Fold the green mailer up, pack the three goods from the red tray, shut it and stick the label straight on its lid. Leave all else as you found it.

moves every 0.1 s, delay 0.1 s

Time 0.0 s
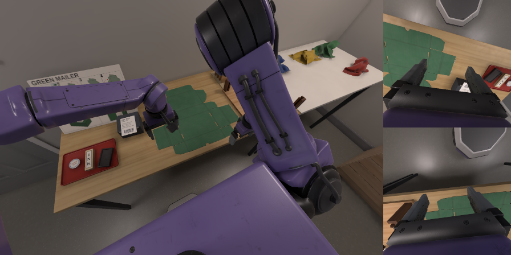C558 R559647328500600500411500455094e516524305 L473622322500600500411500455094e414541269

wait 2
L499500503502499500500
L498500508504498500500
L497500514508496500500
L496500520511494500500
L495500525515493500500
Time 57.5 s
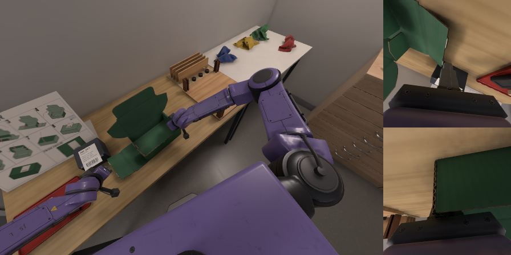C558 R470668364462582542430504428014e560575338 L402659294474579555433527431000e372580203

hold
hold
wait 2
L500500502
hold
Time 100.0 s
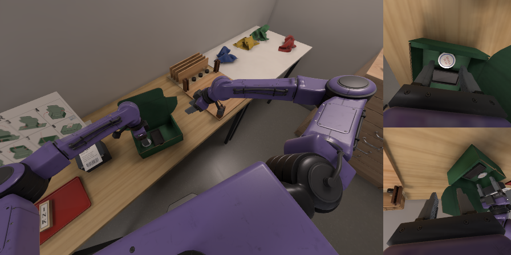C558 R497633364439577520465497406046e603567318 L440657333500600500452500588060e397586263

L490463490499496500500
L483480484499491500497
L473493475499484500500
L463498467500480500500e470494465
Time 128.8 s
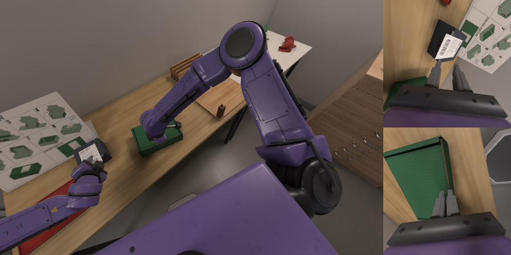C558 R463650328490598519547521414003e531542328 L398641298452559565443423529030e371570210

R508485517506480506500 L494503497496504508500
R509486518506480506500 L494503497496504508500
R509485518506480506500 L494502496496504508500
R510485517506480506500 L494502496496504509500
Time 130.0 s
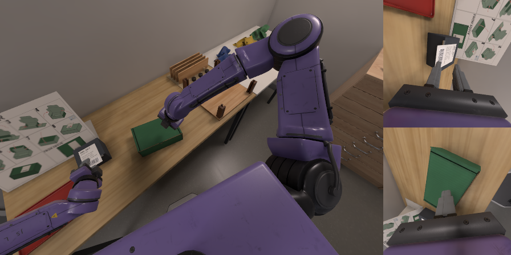C558 R470639341464591522578542453000e558540331 L393643295448555565465416542030e371570208

R499500511 L500520499508500507500e501511524
R497500516 L499527500511500509500e503503550
R496500518 L496525504511501509500e508498559
R496500517500499500500 L492518510508501507500e509493554
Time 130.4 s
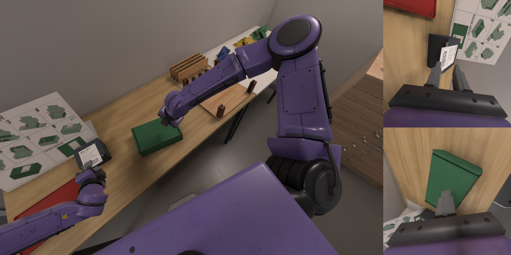C558 R469639344464591522577542453000e558541332 L393649295444546569471411536030e371572216

R498500516 L490512513e510491539
R499499510 L492506510e507493523
R500500504
R499499501500500500500
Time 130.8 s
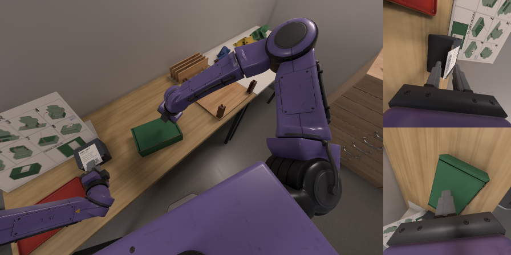C558 R468639349464591522578542453000e558542332 L390654298442538572477407530030e374569231

L499500499500500500470
R500500500
L500500500
hold
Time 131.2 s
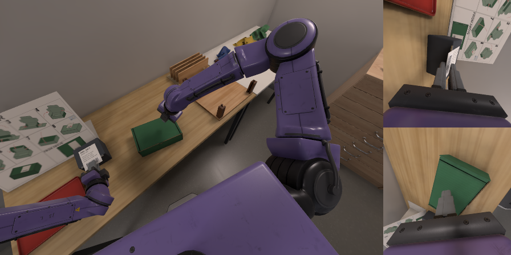C558 R468639350464591522578542453000e558543332 L390654299442537572477407529003e375569232

R499501502 L501503500499500499500
R497501510 L501491499500500500500e502490503
R496501518 L502477498502500502500e504477507
R496500523 L503462497504500504500e506467508
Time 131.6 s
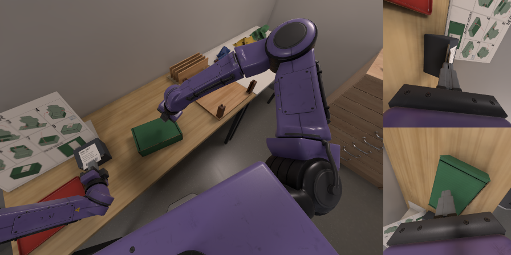C558 R468639351464591522578542453000e558543332 L389652299441535573478406527000e375569232

R497498522 L504458496506500504500e507465507
R498498515 L502469498504500503500e505475503
L500484499502500502500e503486502
R499500503
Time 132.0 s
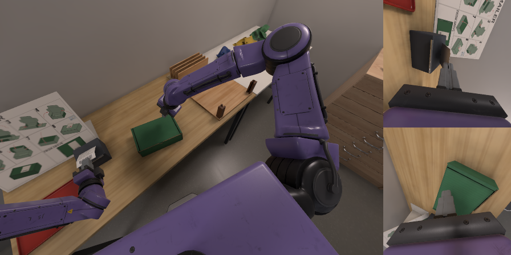C558 R466639358464591521578542453000e557545333 L390639298441529575482404522000e376558234

hold
hold
hold
L501500500
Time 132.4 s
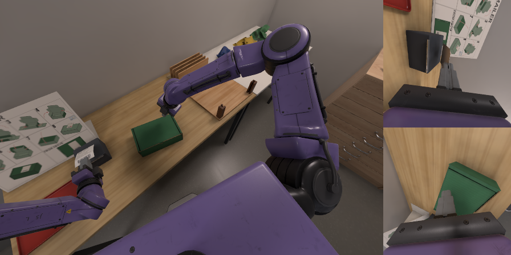C558 R467639358464591522578542453000e557546333 L390639298440528575483404522000e377557234

R498501499 L504500502e502502505
R493502498 L510500506501501500500e506500515
R489502497 L522500513501502500500e511504526
R487502496 L536501520501503500500
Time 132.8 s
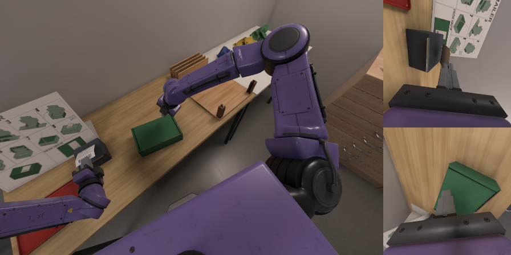C558 R466639358464591522578542453000e556546333 L391638299440528575483404522000e377557236

R487503496 L548501526501504501500
R487503496 L556501530501505501500
R487502496 L559501532501505501500
R487502496 L561500533502506501500
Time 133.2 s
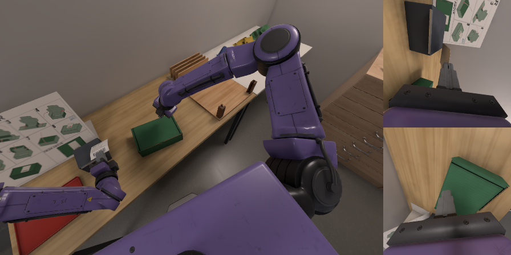C558 R461640357464591522578542453000e551546333 L406639307443526578485403521000e382563247

R488502496 L562500533502506501500
R488502496 L562500533502506501500
R487502496 L562501533501506500500
R487502496 L562501533501506500500e539521531
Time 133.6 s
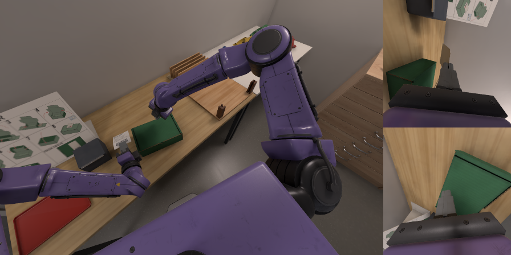C558 R457641355464591522578542453000e547546333 L427639319448524582487403520000e392572261

R487503496 L561501533502506501500
R488503496 L561502533502506501500
R487502496 L553508528503506502500
R487502495e489506500 L539517521503504502500
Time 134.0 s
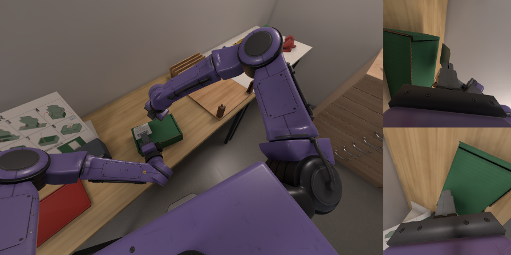C558 R452642354464591522578542453000e542547333 L448639330453522585489402519000e406579271

R489507496 L523523511503502502500
R493516497 L510523503
R498523499 L503520498501501500500
R500526500 L501518496
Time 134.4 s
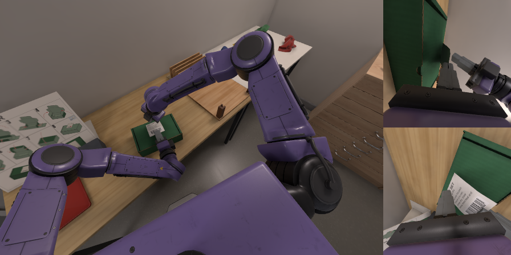C558 R448644353464591522578542453000e538549333 L459646336455518587492402516000e418586276

R501524500 L501514496
R501522500
R500516500 L501502499500500500512
L500497500
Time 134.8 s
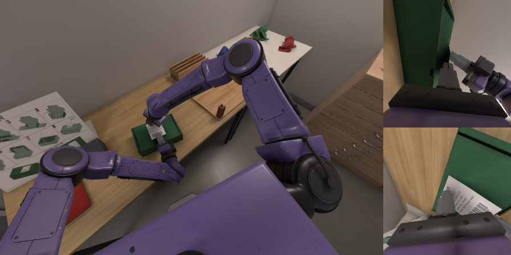C558 R449653353464591522578542453000e536553333 L459651334455518588492402516000e419589276

L500496500
R500504499
hold
hold
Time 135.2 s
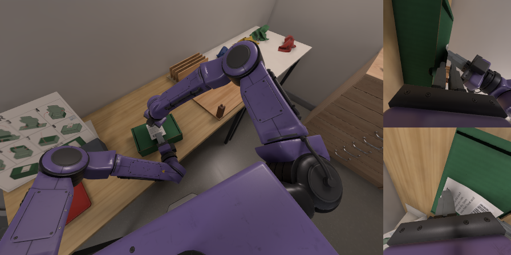C558 R448654353464591522578542454000e535554334 L459650335455518588492402516012e419588276

hold
hold
hold
R500506500 L504500491e498508497
R500507500 L510499480e496515494
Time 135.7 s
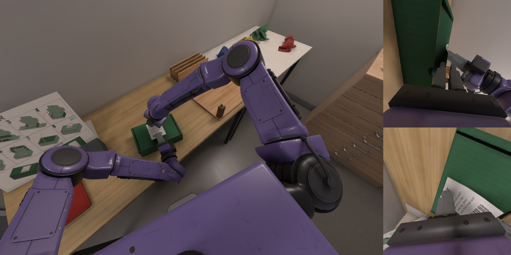C558 R448654353464590522578543454000e535554334 L459650334455518588492402516012e419588276

L517499466e495525490
R500505499 L518498460500500500518e494532486
R501499497 L511498459499500500500
R503492493 L500497461498500499500
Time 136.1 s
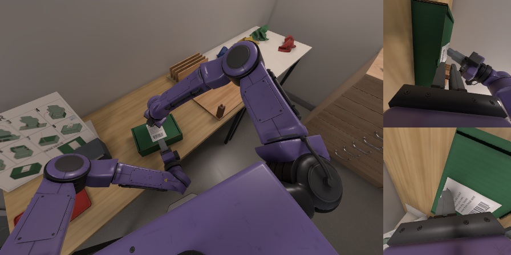C558 R448654353464590522578543454000e535554334 L465649323455518588492402516029e417595273

R509491482e508488499 L483495461495500497500
R513494474e508486498 L470493459492500496500
R512505475e504496500 L458491462489500494500
R507514485 L452490468487500494500
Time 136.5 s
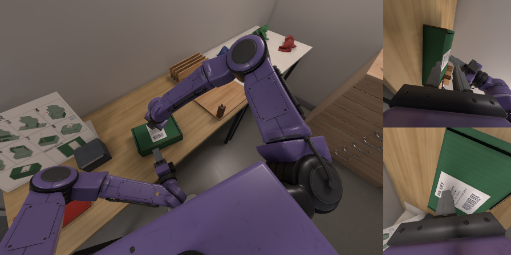C558 R452652347464591522578542454000e537550333 L459647309457526586488403523030e408600266

R503514495 L454491476487499494500
R501507499 L462493482489499495500
R502498497 L477496489493499497500
R504491493
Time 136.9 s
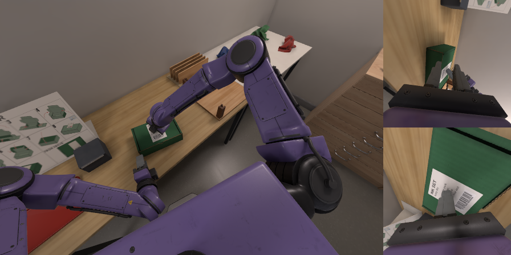C558 R453655345463590522578543454000e537551334 L445645300459541582481409536030e394585261

R509489482
R513493475
R513505476
R508515485
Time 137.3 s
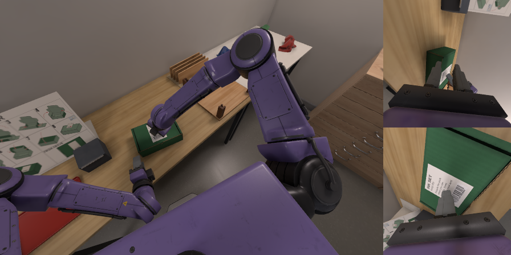C558 R456652338464591522578542454000e538547332 L443644300459543581481409538030e392581260

R503515494
hold
hold
hold
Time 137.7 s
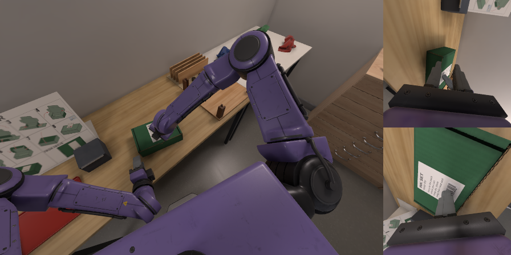C558 R457655336464590522578543454000e538548333 L443644300459542581481409538030e392581260

hold
R500495500e503498500
R501484500499500499540e507490498
R504468503499500500540e515479495
R510457507500500500540e524472493
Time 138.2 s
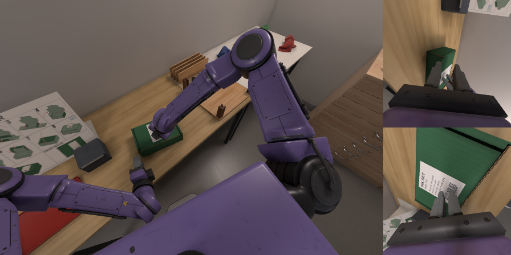C558 R457652336464591522578542453028e539547332 L443644300459543581481409538030e392581260

R519453513500500500520e536472493
R528455518e544477493
R532459521e549483492
R532463522e548488492
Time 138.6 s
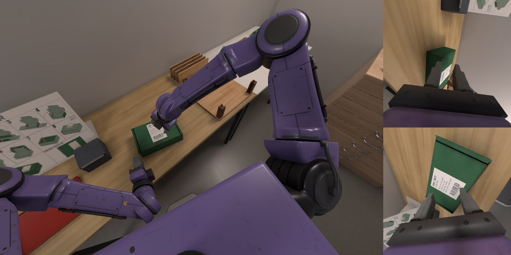C558 R464637341464591522578542453060e550538330 L443644300459542581481409538030e392581260

R527469518e540493492
R520476514
R511486508
R505494504 L499500500
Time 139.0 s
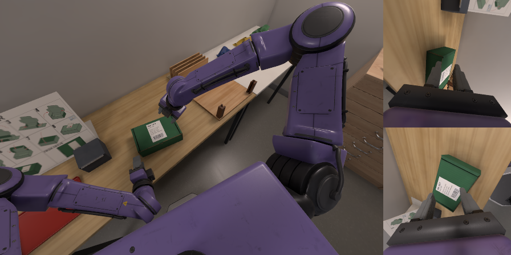C558 R473626346464591522578542453060e564535327 L443644300459542581481409538030e392581260

hold
hold
hold
L488493492499496501530
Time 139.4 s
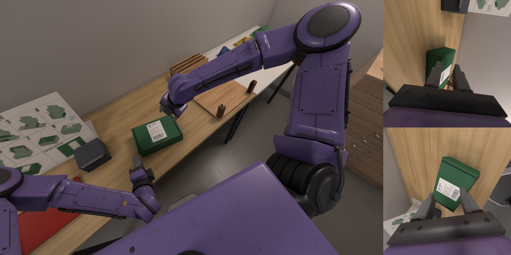C558 R474625347464591522578542453060e567535327 L443644300459542581481409538030e392581260

L477487486499493503500
L478487487
L487492493
hold
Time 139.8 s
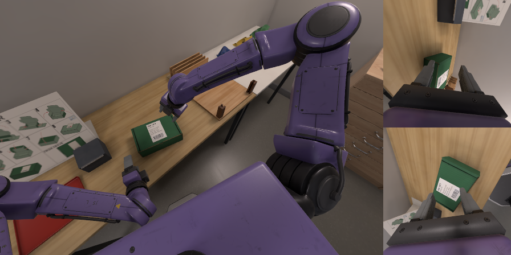C558 R474625347464591522578542453060e567535327 L437641296454542578481409538060e388580256

L500500500500499500500
hold
hold
hold
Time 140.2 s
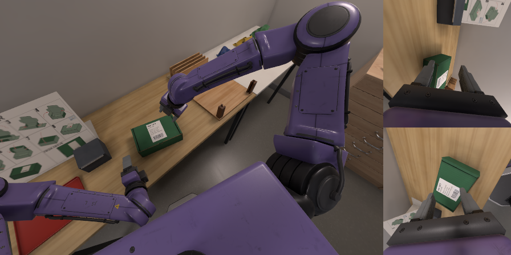C558 R474625347464591522578542453060e566535327 L437640296453542577480409538060e387580255

hold
hold
hold
hold
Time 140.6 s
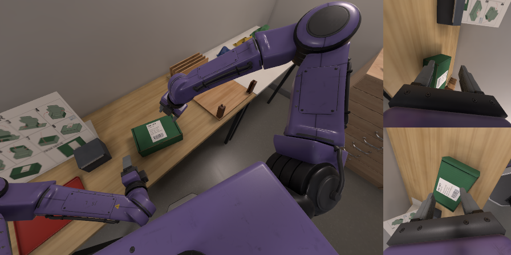C558 R474625347464591522578542453060e566535327 L437640296453542577480409537060e387580255

hold
hold
hold
hold
